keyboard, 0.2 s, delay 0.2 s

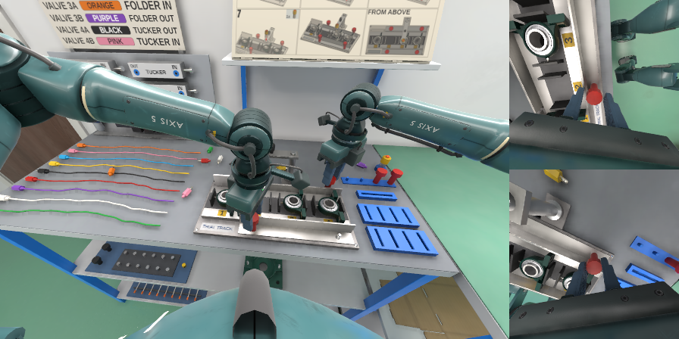R 210 343 356, 0 100 0, 83 0 56, 26. L -4 343 231, 0 100 -1, -44 0 -90, 37. Base. Head 0 41. Camera 411, 0 66 75, 100 0 0

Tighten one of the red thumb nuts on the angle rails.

R> x26 L> f1 x37
